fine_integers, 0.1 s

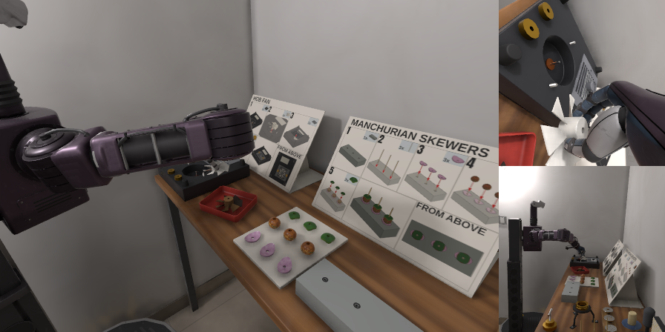R 486 -132 113, 40 -26 -88, 56 83 1, 24, tips 13 20 104, 21 57 106, 6 58 105, -9 36 47, -18 35 43. Base. Camera -71 -706 491, 71 55 -44, 59 -81 -5
48559,-13184,11311,7856,25351,-1878,2428,1270,2021,10428,2069,5659,10565,607,5759,10512,-882,3573,4730,-1827,3467,4304,0,0,0

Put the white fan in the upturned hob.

49369,-7637,11370,6737,25642,-1581,946,1559,4679,9417,1826,4243,10093,519,4528,10025,-900,3598,4721,-1773,3396,4367,5,5,0
